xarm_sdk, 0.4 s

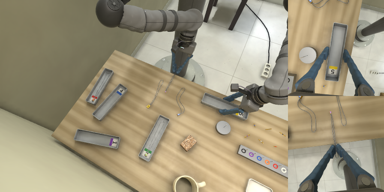R 400 -172 8, 32 -22 -92, -58 -82 0, 1. L 633 -3 24, -20 -29 -93, -82 57 0, 49. Camera 874 -354 772, -43 0 -90, 14 99 -7
right.set_servo_cartesian([399.9, -171.5, 7.9, -179.9, -23.0, -35.4])
right.set_gripper_position(9)
left.set_servo_cartesian([632.5, -3.2, 24.4, -180.0, -21.0, -124.9])
left.set_gripper_position(333)

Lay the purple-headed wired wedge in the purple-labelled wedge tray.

right.set_servo_cartesian([409.2, -178.7, 56.9, -179.9, -22.9, -35.4])
right.set_gripper_position(0)
left.set_servo_cartesian([632.5, -3.2, 24.6, -180.0, -21.0, -124.9])
left.set_gripper_position(270)
